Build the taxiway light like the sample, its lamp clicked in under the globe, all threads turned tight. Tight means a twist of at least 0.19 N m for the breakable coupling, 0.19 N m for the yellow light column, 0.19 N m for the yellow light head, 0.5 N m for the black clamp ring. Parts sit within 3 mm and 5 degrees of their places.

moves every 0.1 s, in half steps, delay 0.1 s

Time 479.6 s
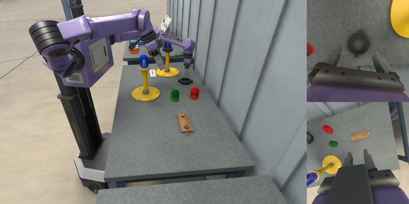C534 R509581443542591499498500400036e420534391 L558648561500600500517500599094e484577597

L496578499
L496572501
L498548499
hold
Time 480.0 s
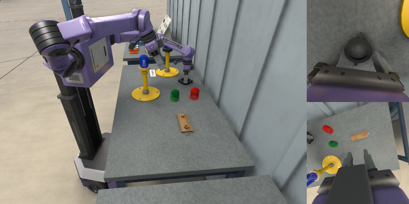C534 R509581443542591499498500400036e420534391 L558660561499600500517500599094e485581595

hold
hold
L500500500
hold
L500500500500500500460
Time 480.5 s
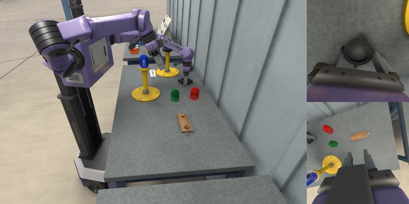C534 R509581443542591499498500400036e420534391 L558662561500600500517500599094e485582595

L500500500500500500460
L500500500500500500460
L500500500500500500490
L500500500500500500490
L498500499500500500490
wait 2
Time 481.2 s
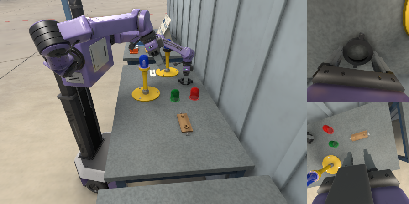C534 R509581443542591499498500400036e420534391 L558662561500600500517500599083e485582594

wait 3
L500494500
L500486500
L500470500500498500500e493492511
L500450500500494500500e492484514
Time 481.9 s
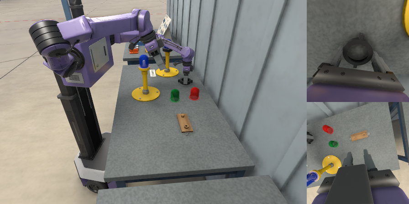C534 R509581443542591499498500400036e420534391 L557661561500600500517500599083e485582595

L498418499500486500500e494468517
L495392497500480500500e493454521
L489372493500476500500e488444522
L484368492500474500500e486442521
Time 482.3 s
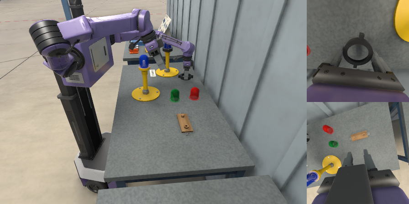C534 R509581443542591499498500400036e420533391 L557649560500600500510500599083e484577598

L478364488500474500500e487442517
L474366487501474502500
L467366483501474502500
L463368482499474502500
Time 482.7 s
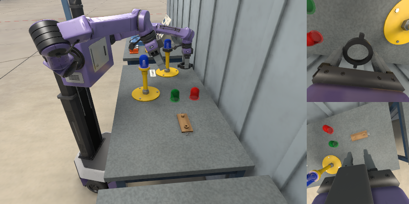C534 R509581443542591499498500400036e420534391 L554626559501600500495500600083e481567601

L456370478499472502500e482440506
L453372475499472502500e481444503
L446374469499472502500e480442499
L442378468500474500500e478438498
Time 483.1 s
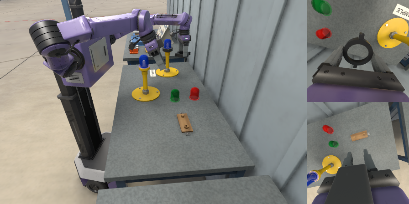C534 R509581443542591499498500400036e420534391 L547603555500600500479500598083e478557603

L437382465500474500500e474436495
L431384463499474502500e471434492
L426390460499472502500e470434490
L420394457499472502500e466432487
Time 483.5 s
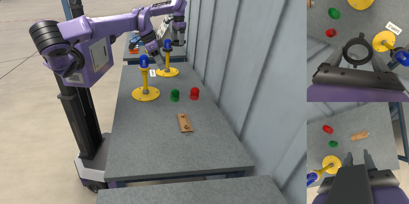C534 R509581443542591499498500400036e420534391 L537582550501600500463501593083e473546603

L413402453501472502500e462432486
L408408449499474502500e458434485
L399420445499474502500e454436486
L395432444499474502500e452442487
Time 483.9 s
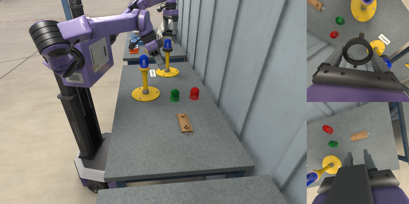C534 R509581443542591499498500400036e420534391 L522565542500600500449500586083e467534601

L388452440499472502500e451448489
L384474437499472502500e454456492
L384508437499472502500e461468498
L390540440499474502500e472482503
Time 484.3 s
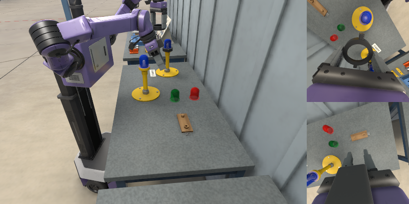C534 R509581443542591499498500400036e420534391 L503555532500600500435500576083e459525599

L407576451499474502500e485496509
L428600460499474502500e499508510
L449620472499472502500e512516511
L466628481499474502500e520522511
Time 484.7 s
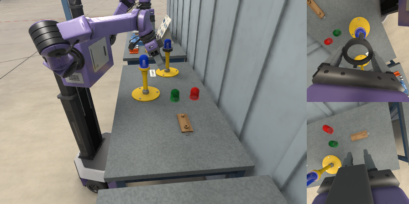C534 R508581443542591499498500400036e420534391 L486566523500600500424500565083e455523600

L482622491498478499500e524524510
L491606496498486499500e525526507
L496580499498492499500e521522506
L498558499
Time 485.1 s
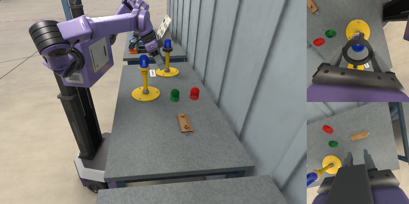C534 R509581443542591499498500400036e420534391 L482587521500600500416500554083e459527602

L500536500
L500524500
L500512500
hold
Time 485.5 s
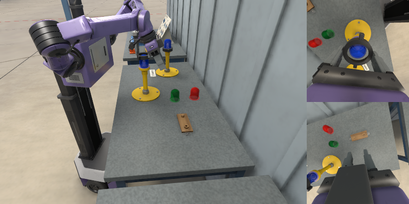C534 R509581443542591499498500400036e420534391 L482595521500600500415500553083e461529602

hold
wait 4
L500502500
L499508502
L499512502
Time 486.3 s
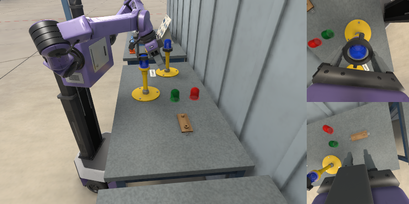C534 R509581443542591499498500400036e420534391 L482596521500600500415500553083e461529602

L499514502
L500512500e497494497
L500512500e497492495
L500512500e497492495
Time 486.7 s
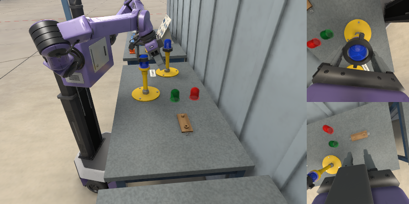C534 R509581443542591499498500400036e420534391 L482598521500600500415500553083e462530602

L500514500e499498496
L500514500
L500514500
L500514500
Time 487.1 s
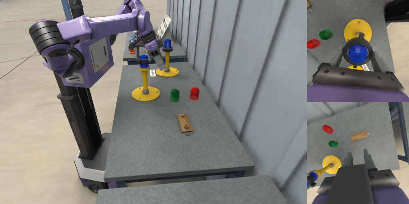C534 R509581443542591499498500400036e420534391 L482601521500600500415500553083e461529601

L500514500
L500514500
L500514500
L500514500
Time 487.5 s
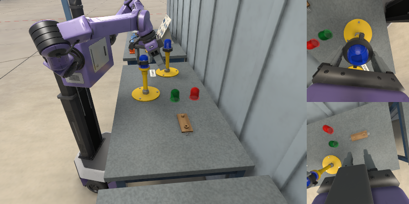C534 R509581443542591499498500400036e420534391 L482603521500600500415500553083e462529601

L500514500e500494494
L500514500e498492493
L498514499e498492493
L498512499e500496494
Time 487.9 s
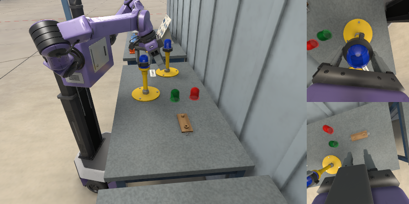C534 R509581443542591499498500400036e420534391 L482606521500600500415500553083e462529600

L500512500e500496494
L500514500
L500514500
L500514500
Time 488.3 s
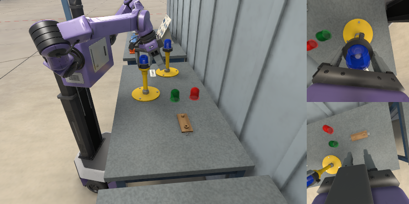C534 R509581443542591499498500400036e420534391 L482608521500600500415500553083e462528599

L500514500
L500514500
L500514500
hold
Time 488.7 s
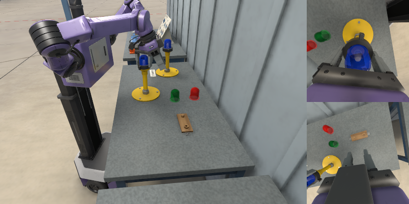C534 R509581443542591499498500400036e420534391 L482611521500600500415500553083e463528598

hold
L500500500
hold
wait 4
L500500500500544500500
